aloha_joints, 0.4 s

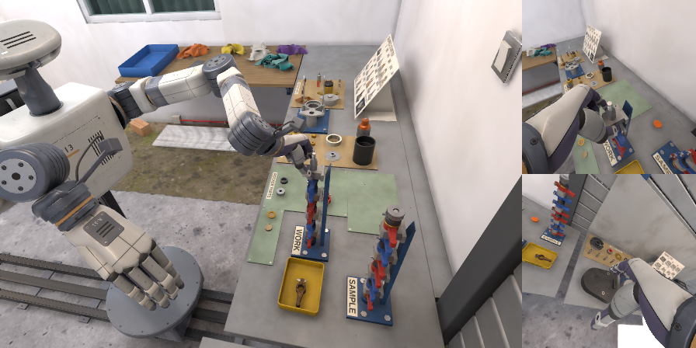R joints 121 47 -96 98 85 -81 51, 589 -211 404, 0 0 -100, 100 0 0, 96, tips 15 -12 123, 21 106 124, 4 106 125, -13 107 122, -28 104 102. L joints 105 22 -100 72 61 -106 150, 704 219 313, 50 6 -87, 12 -99 0, 15, tips 15 -25 124, 15 -65 126, 6 -45 62, -10 -43 56, -22 -41 51. Torso joints 654. Camera 906 -331 833, -41 62 -67, 87 48 -9
[1.834, 0.377, -1.749, 1.259, 1.057, -1.852, 2.613, 0.16, 0.015, -0.025, 0.124, 0.015, -0.065, 0.126, 0.006, -0.045, 0.062, -0.010, -0.043, 0.056, -0.022, -0.041, 0.051, 2.115, 0.820, -1.671, 1.706, 1.477, -1.408, 0.897, 1.00, 0.015, -0.012, 0.123, 0.021, 0.106, 0.124, 0.004, 0.106, 0.125, -0.013, 0.107, 0.122, -0.028, 0.104, 0.102, 0.654]

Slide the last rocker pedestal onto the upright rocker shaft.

[1.835, 0.377, -1.749, 1.260, 1.057, -1.853, 2.613, 0.28, 0.015, -0.014, 0.124, 0.015, -0.077, 0.125, 0.006, -0.044, 0.065, -0.010, -0.042, 0.058, -0.021, -0.041, 0.052, 2.115, 0.820, -1.671, 1.706, 1.477, -1.408, 0.898, 1.00, 0.015, -0.012, 0.123, 0.021, 0.106, 0.124, 0.004, 0.106, 0.125, -0.013, 0.107, 0.122, -0.028, 0.104, 0.102, 0.654]
